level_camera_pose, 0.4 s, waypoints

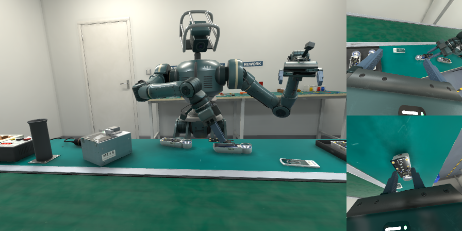R 165 203 612, 49 87 -9, 19 -1 98, 35. L 474 17 673, -46 48 -74, -87 -8 49, 110. Base. Camera 1019, -1 19 98, 100 4 0
R541551403549587491519499598035 L619504418454548426413492549110 B500500500

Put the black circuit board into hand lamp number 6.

R546553402549587491519500598030 L618504418
